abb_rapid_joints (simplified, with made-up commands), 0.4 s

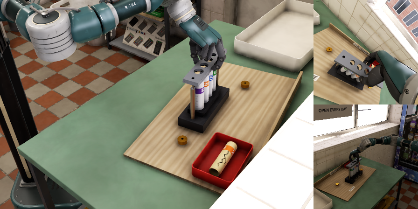R joints 86 55 -82 89 54 -80 66, 646 -314 184, -1 -1 -100, 86 -51 -1, 41, tips 15 20 124, 23 75 125, 6 75 125, -10 42 56, -22 42 51. Torso joints 689. Base. Camera 530 -1220 748, -3 79 -61, 100 -1 -5
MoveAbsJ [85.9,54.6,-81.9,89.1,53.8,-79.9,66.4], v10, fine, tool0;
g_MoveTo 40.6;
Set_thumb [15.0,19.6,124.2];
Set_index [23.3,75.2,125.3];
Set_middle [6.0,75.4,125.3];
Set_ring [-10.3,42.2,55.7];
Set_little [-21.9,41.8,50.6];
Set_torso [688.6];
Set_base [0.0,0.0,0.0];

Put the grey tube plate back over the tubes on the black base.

MoveAbsJ [85.0,54.5,-82.1,89.0,53.1,-79.0,66.9], v30, fine, tool0;
g_MoveTo 25.7;
Set_thumb [16.2,40.8,119.1];
Set_index [22.4,64.0,123.2];
Set_middle [6.3,65.2,122.8];
Set_ring [-10.6,42.4,55.6];
Set_little [-21.5,41.8,50.5];
